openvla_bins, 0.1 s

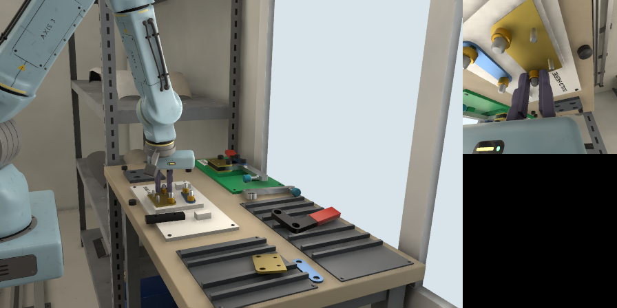R -167 78 1001, -5 92 38, -99 2 -17, 14. Base. Camera 352, 3 -97 -24

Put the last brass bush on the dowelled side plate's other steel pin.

128 128 128 128 128 128 1 128 128 128
